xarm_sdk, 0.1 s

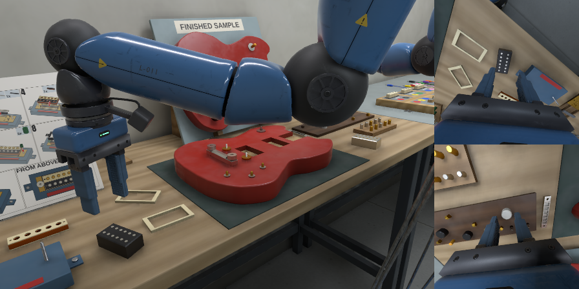R 471 -344 59, 0 1 -100, 18 98 1, 35. L 446 450 103, 0 0 -100, -24 97 0, 48. Base. Camera 13 624 340, 67 -66 -35, -71 -70 -5
right.set_servo_cartesian([471.1, -343.6, 58.7, 179.7, 0.0, 169.8])
right.set_gripper_position(314)
left.set_servo_cartesian([445.8, 450.3, 103.0, -180.0, -0.1, -165.9])
left.set_gripper_position(432)
base.move(0.0, 0.0, 0.0)

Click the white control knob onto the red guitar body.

right.set_servo_cartesian([471.3, -343.5, 50.4, 179.7, 0.0, 169.8])
left.set_servo_cartesian([445.8, 450.4, 103.0, -180.0, -0.1, -165.9])
base.move(-0.1, 0.1, 0.0)
